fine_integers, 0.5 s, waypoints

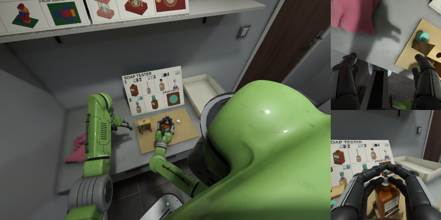R 423 -362 970, 61 -79 1, -79 -61 0, 0, tips 18 -6 146, 18 7 146, -18 13 146, -18 -13 146. L 522 -93 987, 0 0 -100, 0 -100 0, 126, tips 18 74 147, 18 -74 147, -18 -74 147, -18 74 147. Base. Camera 89 -52 1645, 46 -41 -79, -66 -75 0
42276,-36245,97020,16682,-8149,16824,0,1842,-600,14576,1842,708,14566,-1842,1278,14626,-1842,-1288,14628,52176,-9320,98697,-31395,-1,29,12610,1843,7400,14657,1842,-7408,14653,-1842,-7408,14653,-1842,7408,14653,0,0,0

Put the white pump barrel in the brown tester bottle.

42307,-36262,96868,16698,-8168,16821,2529,1842,-2098,14604,1842,2035,14677,-1842,1995,14629,-1842,-2005,14631,52150,-9315,98712,-31397,-2,26,12610,1843,7400,14657,1842,-7408,14653,-1842,-7408,14653,-1842,7408,14653,8,-7,-1
